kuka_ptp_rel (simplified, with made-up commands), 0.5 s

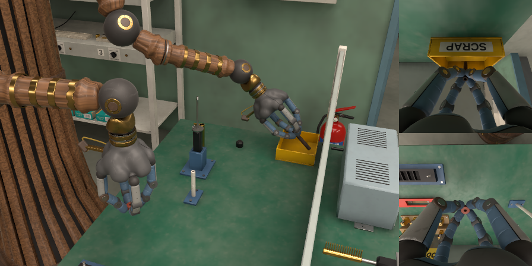R joints 22 39 -66 70 35 -88 -32, 713 -83 909, 0 0 -100, 35 94 0, 14, tips 0 -17 177, 17 0 178, 0 17 178, -17 0 178. L joints -19 34 91 67 5 -38 -105, 739 594 839, 65 30 -70, -74 44 -51, 5, tips 0 12 178, 13 0 178, -1 -13 178, -12 0 178. Torso joints 599. Camera 1369 -505 1550, -61 61 -50, 71 70 -1

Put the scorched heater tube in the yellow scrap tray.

R: GRIP(0.0)
R: SET_ring({ring_x 0.0, ring_y -1.4, ring_z 0.0})
L: PTP_REL {A1 1.00, A2 -0.04, A3 -0.13, A4 -1.68, A5 0.75, A6 1.05, A7 -1.25}
L: GRIP(0.0)
